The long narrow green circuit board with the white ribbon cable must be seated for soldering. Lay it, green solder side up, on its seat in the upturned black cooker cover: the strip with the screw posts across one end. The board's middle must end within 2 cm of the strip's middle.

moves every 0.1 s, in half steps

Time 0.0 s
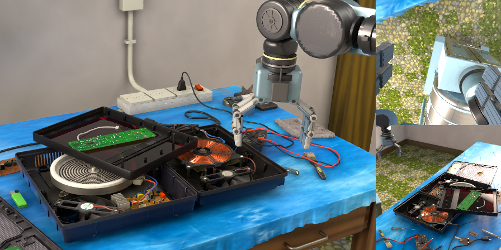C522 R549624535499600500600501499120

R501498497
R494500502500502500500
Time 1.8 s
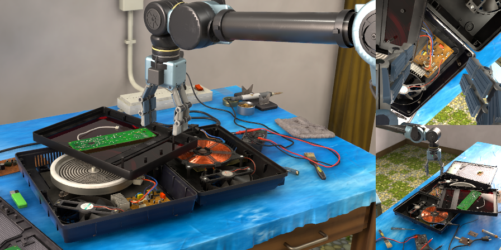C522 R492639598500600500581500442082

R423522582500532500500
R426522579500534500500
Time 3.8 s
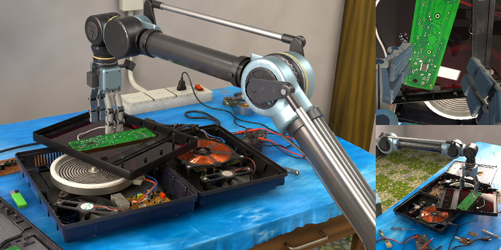C522 R455657638499600500554500416082

hold
hold
R500498500
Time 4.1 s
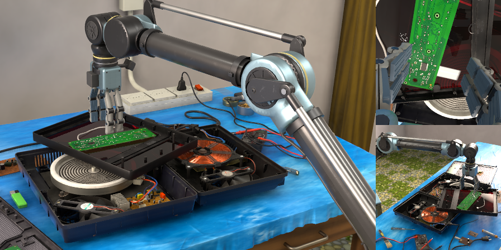C522 R455656638499600500554500416082

R502504506
R507510512
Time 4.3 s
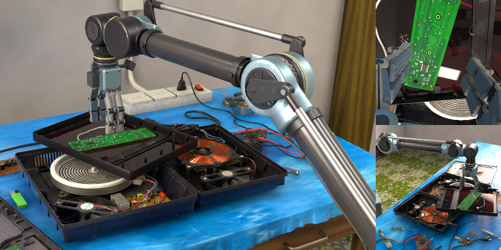C522 R455657639499600500554500416082

R511520522502502499500
R514526529
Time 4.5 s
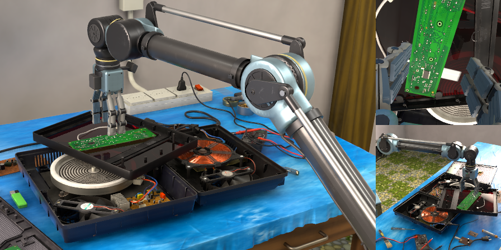C522 R456660642500600500553501415082

R511528528499504498500
R511524522
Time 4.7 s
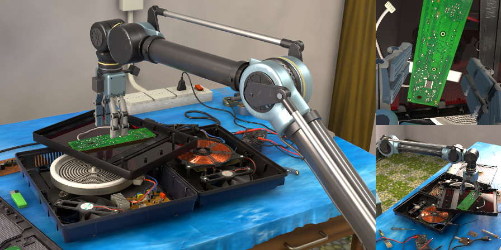C522 R458663645500600500552500415082

R509522516
R507520512
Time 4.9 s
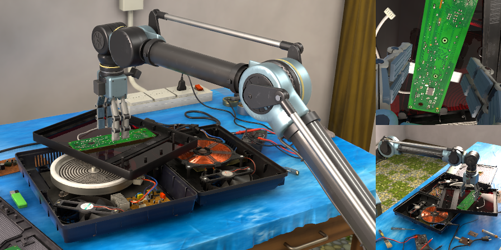C522 R459665647500600500552500415082

R502520506
R501518502
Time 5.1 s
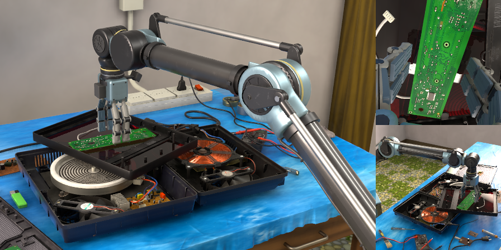C522 R459668647500600500552500415082

R502512499
R501508497
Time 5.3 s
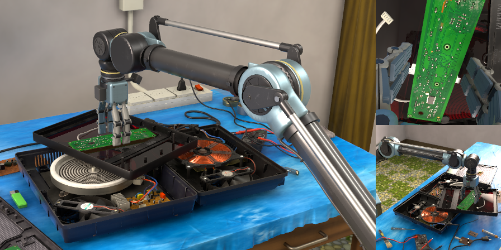C522 R459669648500600500552500415082

hold
R499500498
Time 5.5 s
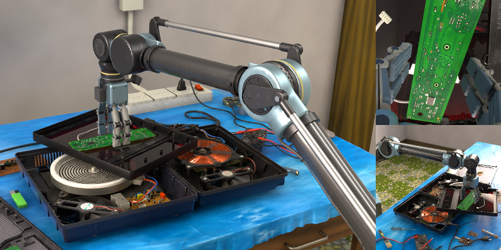C522 R459670647500600500552500415082

R499498498500500500477
hold
